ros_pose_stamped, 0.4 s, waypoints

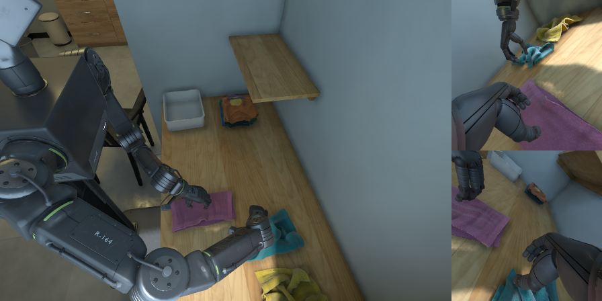R 563 -178 72, 0 0 -100, 29 96 0, 34, tips 13 16 104, 18 63 105, 3 63 105, -10 63 102, -23 64 92. L 371 -89 59, -1 0 -100, -99 12 1, 40, tips 13 -13 105, 18 -66 105, 4 -66 105, -11 -66 102, -23 -68 92. Base. Camera 417 -461 864, 9 62 -78, 99 -13 2
right_pose: {position: {x: 0.5627, y: -0.1777, z: 0.0720}, orientation: {x: -0.146, y: -0.989, z: 0.000, w: 0.001}}
right_gripper: {position: 0.0336}
right_thumb: {thumb_x: 0.0126, thumb_y: 0.0165, thumb_z: 0.1045}
right_index: {index_x: 0.0176, index_y: 0.0627, index_z: 0.1054}
right_middle: {middle_x: 0.0035, middle_y: 0.0626, middle_z: 0.1052}
right_ring: {ring_x: -0.0105, ring_y: 0.0635, ring_z: 0.1024}
right_little: {little_x: -0.0228, little_y: 0.0645, little_z: 0.0917}
left_pose: {position: {x: 0.3711, y: -0.0895, z: 0.0586}, orientation: {x: 0.664, y: -0.748, z: -0.001, w: 0.004}}
left_gripper: {position: 0.0405}
left_thumb: {thumb_x: 0.0126, thumb_y: -0.0130, thumb_z: 0.1045}
left_index: {index_x: 0.0177, index_y: -0.0661, index_z: 0.1053}
left_middle: {middle_x: 0.0038, middle_y: -0.0661, middle_z: 0.1050}
left_ring: {ring_x: -0.0106, ring_y: -0.0663, ring_z: 0.1022}
left_little: {little_x: -0.0230, little_y: -0.0676, little_z: 0.0918}
base: {forward: 0.0000, left: 0.0000, turn_left: 0.000}

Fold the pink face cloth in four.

right_pose: {position: {x: 0.5692, y: -0.1818, z: 0.0719}, orientation: {x: -0.141, y: -0.990, z: 0.000, w: 0.001}}
right_gripper: {position: 0.0334}
right_thumb: {thumb_x: 0.0127, thumb_y: 0.0171, thumb_z: 0.1046}
right_index: {index_x: 0.0176, index_y: 0.0621, index_z: 0.1057}
right_middle: {middle_x: 0.0035, middle_y: 0.0622, middle_z: 0.1045}
right_ring: {ring_x: -0.0105, ring_y: 0.0633, ring_z: 0.1024}
right_little: {little_x: -0.0226, little_y: 0.0644, little_z: 0.0917}
left_pose: {position: {x: 0.3840, y: -0.0808, z: 0.0185}, orientation: {x: 0.732, y: -0.681, z: -0.002, w: 0.002}}
left_thumb: {thumb_x: 0.0128, thumb_y: -0.0131, thumb_z: 0.1049}
left_index: {index_x: 0.0175, index_y: -0.0663, index_z: 0.1051}
left_middle: {middle_x: 0.0038, middle_y: -0.0662, middle_z: 0.1050}
base: {forward: -0.0001, left: 0.0000, turn_left: 0.000}
